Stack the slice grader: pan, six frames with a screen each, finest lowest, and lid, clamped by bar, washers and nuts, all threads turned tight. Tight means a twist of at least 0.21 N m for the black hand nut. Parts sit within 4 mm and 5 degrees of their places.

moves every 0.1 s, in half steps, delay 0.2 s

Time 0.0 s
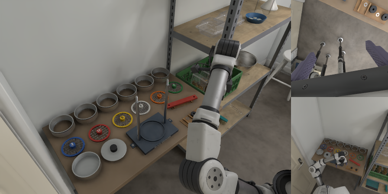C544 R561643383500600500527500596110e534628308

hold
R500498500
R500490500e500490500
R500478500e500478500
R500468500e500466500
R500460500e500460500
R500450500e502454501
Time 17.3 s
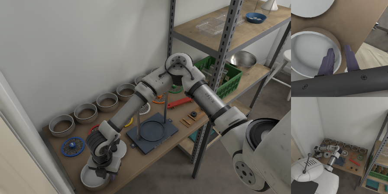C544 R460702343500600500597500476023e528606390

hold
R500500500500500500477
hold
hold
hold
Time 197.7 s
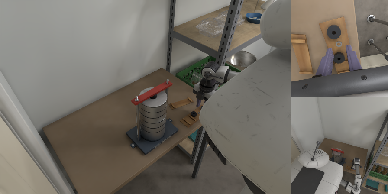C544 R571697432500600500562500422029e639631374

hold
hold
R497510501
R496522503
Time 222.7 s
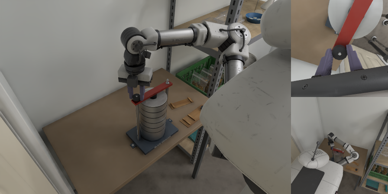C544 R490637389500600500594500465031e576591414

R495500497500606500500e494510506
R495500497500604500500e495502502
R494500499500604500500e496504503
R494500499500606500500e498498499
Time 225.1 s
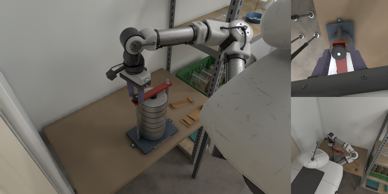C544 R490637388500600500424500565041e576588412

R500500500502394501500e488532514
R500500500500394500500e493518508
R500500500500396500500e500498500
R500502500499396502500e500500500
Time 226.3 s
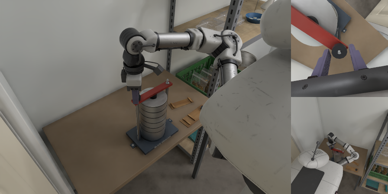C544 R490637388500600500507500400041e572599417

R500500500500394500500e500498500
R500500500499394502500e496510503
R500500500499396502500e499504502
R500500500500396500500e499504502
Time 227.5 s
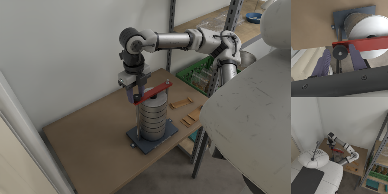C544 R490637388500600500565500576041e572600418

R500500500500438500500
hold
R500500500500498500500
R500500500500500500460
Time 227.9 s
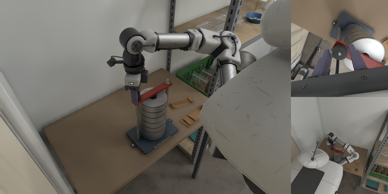C544 R490637388500600500514500599041e572601418

hold
hold
hold
hold
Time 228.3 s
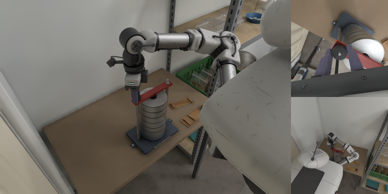C544 R490637388500600500514500599031e572601418

hold
R500500500500544500500
R500500500500588500500e520452479
R501500498501606498500
R501500498501606498500e512462482
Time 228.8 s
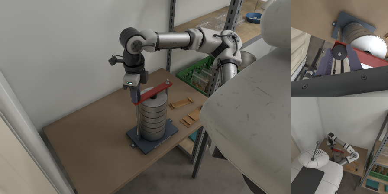C544 R490637389500600500535500594031e572600417

R501500498501604498500e504486493
R499500497501604498500e497500501
R499500497501606498500e496504503
R499500497499606497500e498496499
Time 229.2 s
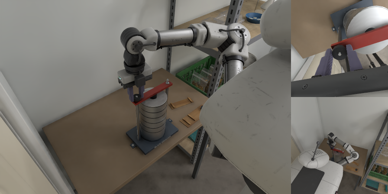C544 R490637389499600500591500542031e576592414

R497500496499606497500e496498500
R497500496499606497500e496494498
R496500495498604499500e496498500
R495500497498604499500e493508505
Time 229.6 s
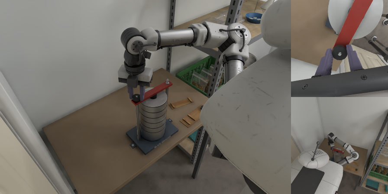C544 R490637389500600500594500465031e576592414

R495500497498606499500e494506503
R495500497498606499500e496500500
R494500499500606500500e495502502
R494500499500606500500e496496498
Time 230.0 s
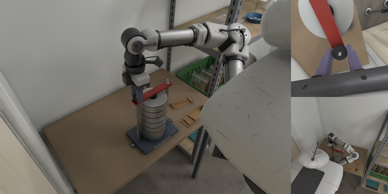C544 R491637389500600500541500409031e576592414

R494500499500604500500e497500501
R493500501500604500500e494510506
R493500501500606500500e496502503
R493500501502606501500e497502501
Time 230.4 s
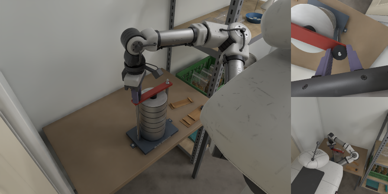C544 R491637388501600500466500406031e576591413

R494500503502606501500e498500499
R494500503501606498500e498498499
R494500503501606498500e497498501
R495500504503606499500e497500501
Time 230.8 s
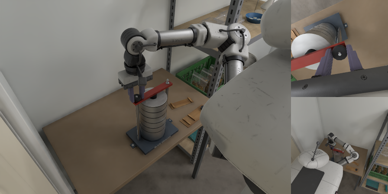C544 R490637388500600499409500458031e576592414

R495500504503606499500e496502503
R498500504501606498500
R498500504501606498500e499486493
R498500504502598496510e498488495
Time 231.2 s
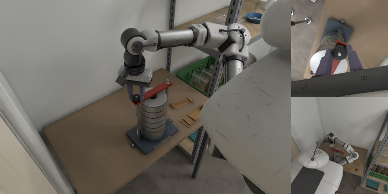C544 R490637388499600500403500525031e576592414

R498500504499562497500
hold
hold
hold
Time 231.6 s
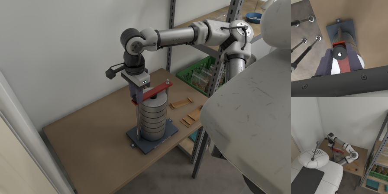C544 R490637388499600500440500580033e576588412

R501500498500500500500
R501500498500494500500
R500500500500456500500
R499500502500416500500
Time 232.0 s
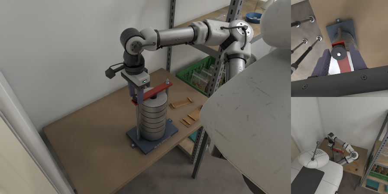C544 R490637388500600500440500580041e576588412

R500502500500398500500
R500500500499394502500e479558525
R500500500501394503500e487538516
R500500500501396503500e496518507
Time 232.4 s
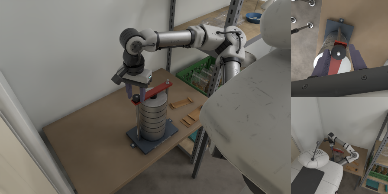C544 R490637388500600500409500541041e574595415

R501500498500396500500e498498499
R500500500500394500500e496500500
R500500500500394500500e500498500
R500500500499394502500e503496499
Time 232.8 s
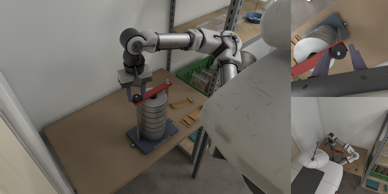C544 R490637388500600500410500455041e572600418

R500500500499394502500e500502500
R500500500499394502500e503498499
R500500500499394502500e500500500
R500500500501396503500e503498499
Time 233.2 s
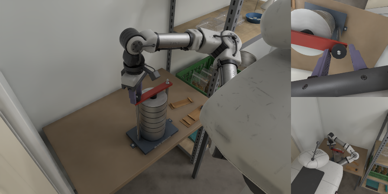C544 R490637388500600500469500405041e572600418

R500502500501394503500e501498498
R500500500500394500500e497502501
R500500500500394500500e500498500
R500500500499394502500e500500500
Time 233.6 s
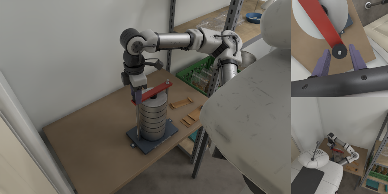C544 R490637388500600500545500411041e573600417

R500500500499396502500e500500500
R500500500500396500500e498498499
R500500500500394500500e497502501
R500500500499394502500e501498498
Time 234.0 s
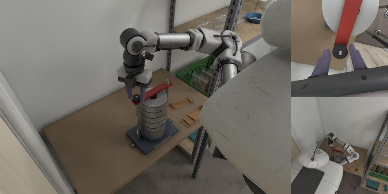C544 R490637388500600500595500468041e572600418

R500500500499394502500e504500500
R502500501500394500500e500498500
R500500500500394500500e501494498
R500500500499396502500e499506502
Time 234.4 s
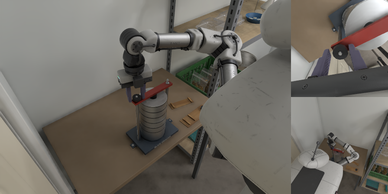C544 R490637388500600500589500545041e572600417

R500500500499396502500e499506502
R500500500499402502500e496506503
R500500500500438500500
R500500500502476501500
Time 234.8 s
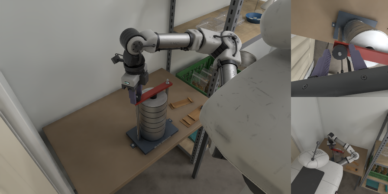C544 R490637388500600500532500595041e572601418

hold
R500500500500500500460
hold
hold
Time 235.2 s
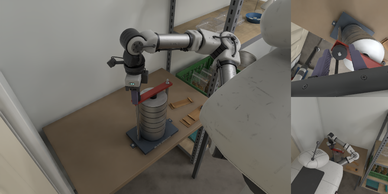C544 R490637388500600500514500599041e572602418

hold
hold
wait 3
R500500500500544500500
R500500500500588500500e518452480
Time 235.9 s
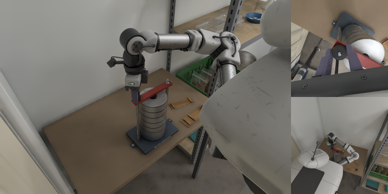C544 R490637388500600500514500599031e572602418

R500500500501604498500
R500500500499606497500e511464483
R501500498499606497500e506480489
R499500497501606498500e499496497
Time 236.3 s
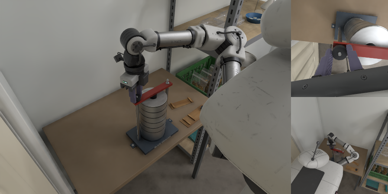C544 R490637389500600500560500580031e575594415

R499500497501606498500e499494497
R499500497501604498500e498496499
R497500496499604497500e494508506
R496500498499606497500e494502503
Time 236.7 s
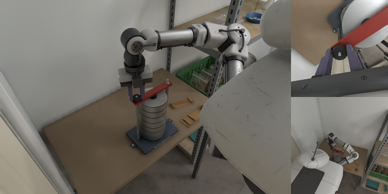C544 R490637389500600500599500513031e576592414

R496500498498606499500e496498500
R496500498500606500500e497502501
R495500497500606500500e496496498
R495500497498604499500e496500500
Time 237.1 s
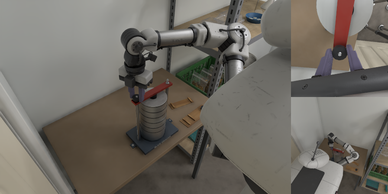C544 R490637389500600500580500439031e576591414

R494500499498604499500e493510505
R494500499500606500500e495502502
R494500499500606500500e496504503
R493500501500606500500e498498499
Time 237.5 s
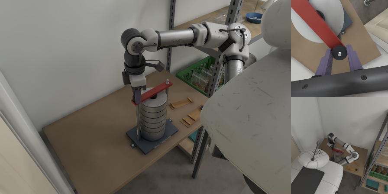C544 R491637388500600500514500401031e576592414

R493500501500606500500e498498499
R495500502500606500500e499502502
R495500502502606501500e498498499
R495500502503606499500e497500501
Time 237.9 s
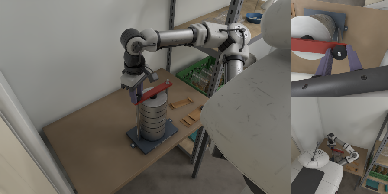C544 R490637388501600500439500420031e576591414

R495500502501606498500e494506503
R496500503501604498500e496498500
R496500503501604498500e495500502
R496500503501606498500e498486495
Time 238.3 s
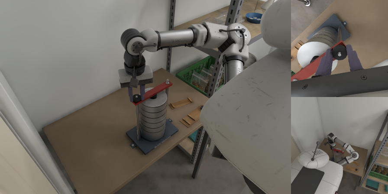C544 R490637388500600500401500487031e576592414

R498500504501606498500e500484491
R498500504499600497510e499486493
R499500502499562497500
R499500502501522498500
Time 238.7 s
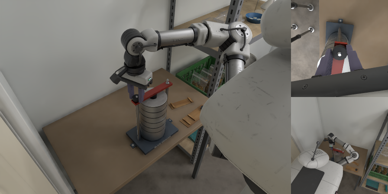C544 R490637388499600500420499560031e576590413

hold
R499500502500494500500
R500500500500456500500
R500500500500416500500e485548524
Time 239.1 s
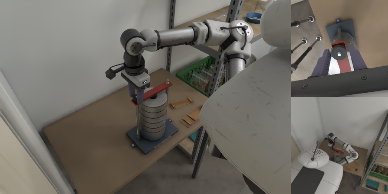C544 R490638388500600500440500580041e576588412

R500500500500398500500
R500500500500394500500
R500500500500394500500e489526512
R500500500499394502500e495510504
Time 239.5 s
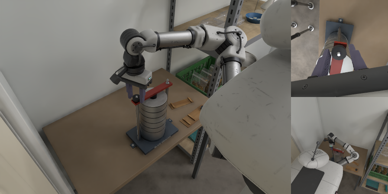C544 R490637389500600500409500541041e574596416

R500500500499396502500e500500500
R500500500500394500500e501496498
R500500500500394500500e497502501
R500500500499394502500e501498498
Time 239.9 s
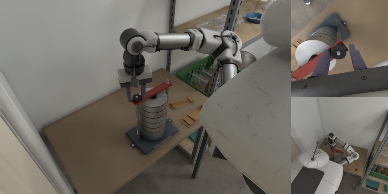C544 R490637388500600500407500464041e573600418

R500500500499396502500e500500500
R500500500501396503500e503498499
R500500500501394503500e505496498
R500500500500394500500e499502502
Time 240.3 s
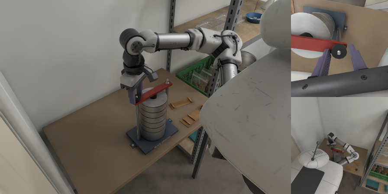C544 R490637389500600500459500409041e572600417

R500500500500394500500e500498500
R500500500499394502500e498510504
R500500500499394502500e499506502
R500500500500394500500e497502501
